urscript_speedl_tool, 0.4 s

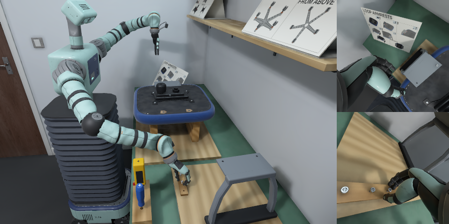R 61 725 672, 0 100 0, 83 0 -55, 21, tips 13 22 105, 20 56 105, 5 56 106. L -73 314 1416, 8 73 -67, 9 -68 -73, 52, tips 12 -7 104, 18 -72 105, 3 -71 105. Base. Camera 767, 0 48 88, 100 0 0

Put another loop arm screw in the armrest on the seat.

speedl(in_tool([0.002, 0.001, 0.003, 0.00, 0.00, 0.00]), a=5) # right
rq_move(197) # right
set_thumb([0.000, 0.004, -0.002]) # right
set_index([0.000, -0.005, 0.000]) # right
set_middle([0.000, -0.009, -0.001]) # right
speedl(in_tool([0.000, 0.000, 0.000, 0.00, 0.00, 0.00]), a=5) # left
rq_move(92) # left
set_thumb([0.000, 0.000, 0.000]) # left
set_index([0.000, 0.000, 0.000]) # left
set_middle([0.000, 0.000, 0.000]) # left
set_base([0.000, 0.000, 0.000])
